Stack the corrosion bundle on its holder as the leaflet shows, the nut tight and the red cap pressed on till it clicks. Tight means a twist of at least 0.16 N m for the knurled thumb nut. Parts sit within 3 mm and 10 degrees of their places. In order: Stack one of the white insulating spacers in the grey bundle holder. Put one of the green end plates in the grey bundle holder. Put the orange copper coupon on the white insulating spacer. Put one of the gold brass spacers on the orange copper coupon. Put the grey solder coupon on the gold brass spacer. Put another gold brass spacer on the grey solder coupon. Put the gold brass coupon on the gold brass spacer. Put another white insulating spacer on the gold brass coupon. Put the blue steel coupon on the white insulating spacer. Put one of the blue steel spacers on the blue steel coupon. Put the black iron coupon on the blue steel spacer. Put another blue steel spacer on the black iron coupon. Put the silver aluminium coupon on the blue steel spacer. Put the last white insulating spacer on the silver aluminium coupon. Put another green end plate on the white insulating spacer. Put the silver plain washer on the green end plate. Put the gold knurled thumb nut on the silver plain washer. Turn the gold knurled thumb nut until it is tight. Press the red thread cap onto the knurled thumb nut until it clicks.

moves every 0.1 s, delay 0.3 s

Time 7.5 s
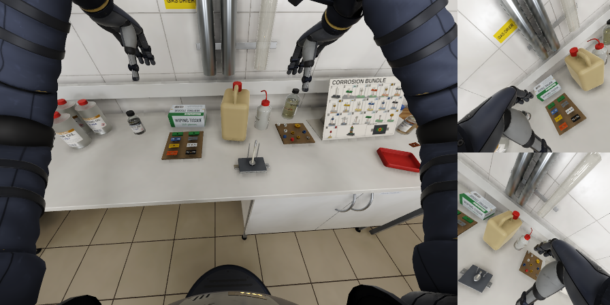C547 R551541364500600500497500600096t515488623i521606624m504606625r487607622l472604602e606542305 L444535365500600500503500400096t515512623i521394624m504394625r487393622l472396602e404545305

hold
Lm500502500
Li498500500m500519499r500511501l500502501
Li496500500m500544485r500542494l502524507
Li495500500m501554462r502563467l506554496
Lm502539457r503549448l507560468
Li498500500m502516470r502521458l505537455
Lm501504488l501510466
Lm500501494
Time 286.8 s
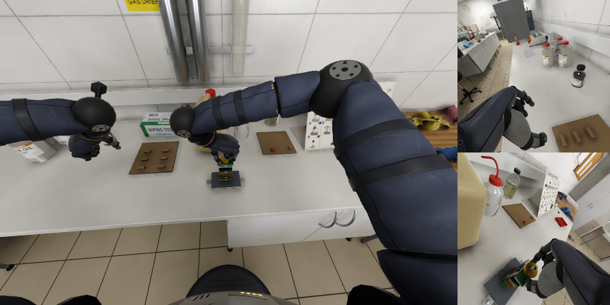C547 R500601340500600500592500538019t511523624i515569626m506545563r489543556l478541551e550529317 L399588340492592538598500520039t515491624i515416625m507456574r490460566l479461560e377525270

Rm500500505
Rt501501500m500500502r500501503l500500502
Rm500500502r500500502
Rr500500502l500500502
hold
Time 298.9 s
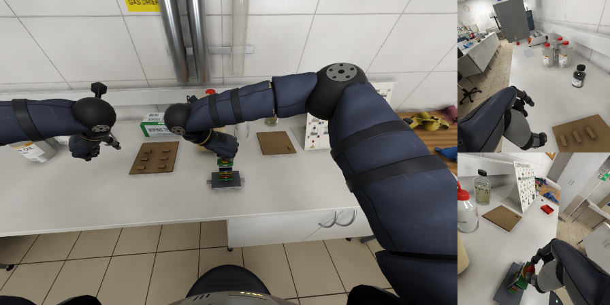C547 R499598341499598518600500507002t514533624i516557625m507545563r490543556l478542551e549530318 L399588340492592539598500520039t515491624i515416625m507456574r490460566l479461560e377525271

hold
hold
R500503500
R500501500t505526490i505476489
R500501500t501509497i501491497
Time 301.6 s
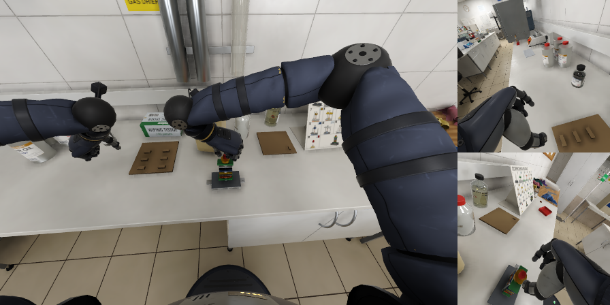C547 R503590337499598518600500507029t515516624i515577625m507543574r490540566l479539559e552521314 L399588340492592538598500520039t515491624i515416625m507456574r490460566l479461560e377525270

R540490497e534482484
R533493497e526483484
R523494497e519490489
R515496498
hold
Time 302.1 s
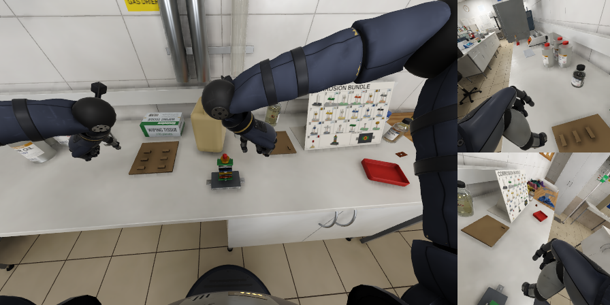C547 R527581333498598518600501507032t515514624i515579625m507543574r490540566l479539559e574504304 L399588340492592538598500520039t515491624i515416625m507456574r490460566l479461560e376525270

R502500501
R500500500
hold
hold
hold
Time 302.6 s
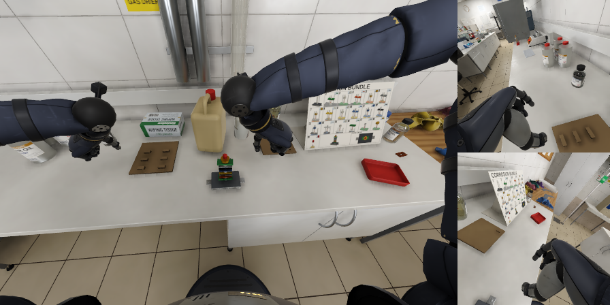C547 R533580333498598517600500507032t515514624i515579625m507543574r490540566l479539559e577503303 L399588340492592538598500520039t515491624i515416625m507456574r490460566l479461560e376525270

hold
hold
hold
R500500500
hold
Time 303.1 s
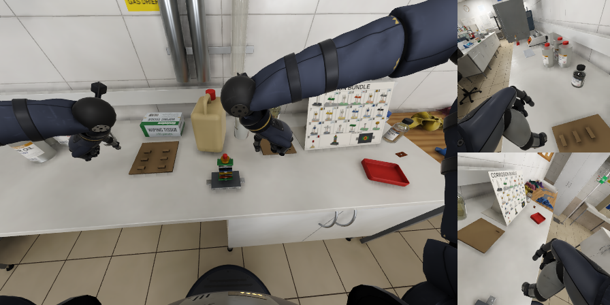C547 R533580333499598517600500507032t515514624i515579625m507543574r490540566l479539559e578503303 L399588340492592538598500520039t515491624i515416625m507456574r490460566l479461560e376525270

hold
hold
hold
hold
hold
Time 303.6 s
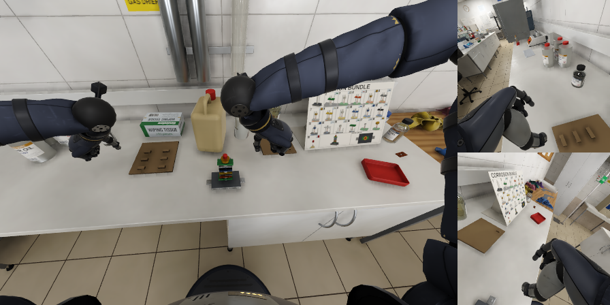C547 R533580333499598517600500507032t515514624i515579625m507543574r490540566l479539559e578503303 L399588340492592538598500520039t515491624i515416625m507456574r490460566l479461560e377525270

done
